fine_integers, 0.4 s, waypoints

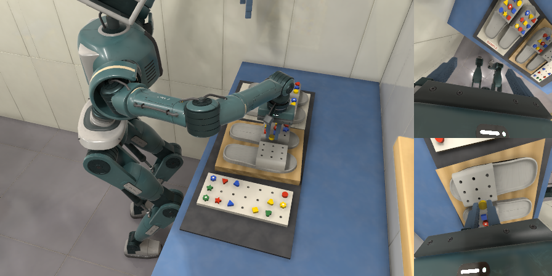R 523 -251 132, -1 0 -100, -95 32 1, 18. L 485 167 383, 0 0 -100, 0 -100 0, 110. Base. Camera 242 -1096 971, 5 71 -70, 100 -9 -1
52261,-25119,13151,18223,-25456,-121,1782,48522,16749,38297,31413,19,8,11000,0,0,0

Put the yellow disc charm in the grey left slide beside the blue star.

57984,-20995,12313,18262,-25492,-61,1303,48532,16763,38285,31405,21,-3,11000,0,-1,0
